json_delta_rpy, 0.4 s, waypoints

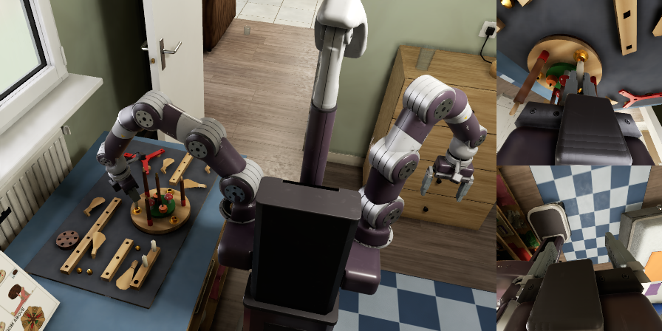R 233 -376 309, 0 0 -100, 0 -100 0, 94. L 161 610 111, 19 -17 -97, 66 75 0, 12. Base. Camera -796 49 1166, 75 13 -65, 21 -98 5

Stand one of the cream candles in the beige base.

{"right": {"position": {"x": 0.3, "y": 0.1, "z": 0.0}}, "left": {"position": {"x": -0.5, "y": 0.6, "z": -8.3}, "grip": 0.00}, "base": {"forward": -0.2, "left": 0.0, "turn_left": 0.0}}
